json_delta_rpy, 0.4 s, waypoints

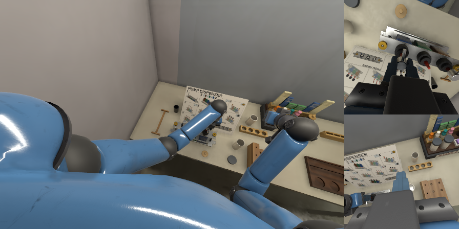R 542 -311 1224, 70 -3 -71, -4 -100 0, 0. L 515 -82 1005, 1 0 -100, -14 99 0, 23. Base. Head 18 58. Camera 96 21 1753, 50 16 -85, 31 -95 0

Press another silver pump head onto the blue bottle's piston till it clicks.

{"right": {"position": {"x": 0.0, "y": -0.1, "z": -0.1}}, "left": {"position": {"x": -0.3, "y": -0.6, "z": -5.9}, "rotation": {"roll": 0.0, "pitch": -0.1, "yaw": 0.0}, "grip": 0.15}, "base": {"forward": 0.2, "left": 0.1, "turn_left": 0.0}, "head": {"pan": -0.1, "tilt": 0.0}}
